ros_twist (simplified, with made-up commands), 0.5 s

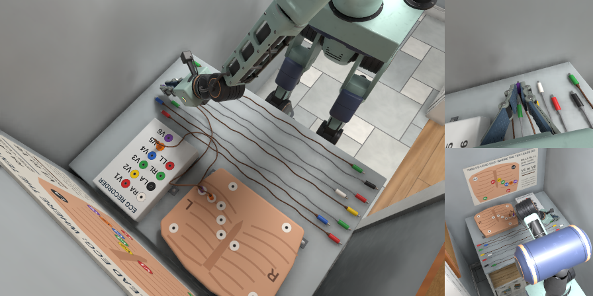R 508 -315 54, 5 -78 -62, -100 -2 -6, 11. Base. Camera 800 171 828, -28 -28 -92, -61 79 -5

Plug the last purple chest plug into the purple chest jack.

twist: {linear: {x: 0.021, y: 0.014, z: 0.111}, angular: {x: 0.44, y: -0.35, z: -0.37}}
gripper: {position: 0.000}
cmd_vel: {linear: {x: 0.000, y: 0.000}, angular: {z: 0.000}}
